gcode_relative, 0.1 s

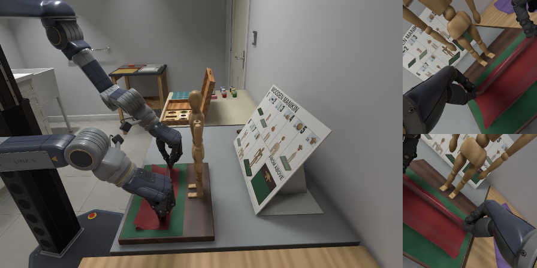R 614 -234 70, 4 1 -100, 94 33 4, 0, tips 15 40 125, 25 50 126, 5 50 125, -10 43 56, -22 42 51. L 570 -21 71, 3 1 -100, -100 1 -3, 0, tips 15 -37 126, 25 -48 125, 8 -49 126, -10 -43 56, -22 -42 51. Base. Camera 811 -606 491, -20 87 -46, 98 21 -3

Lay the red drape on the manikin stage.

T1 G91 G1 X2.0 Y0.0 Z-6.5 A-0.5 B0.5 C0.0 S0.0
T2 G91 G1 X1.6 Y-0.5 Z-6.7 A-0.4 B0.9 C0.0 S0.0
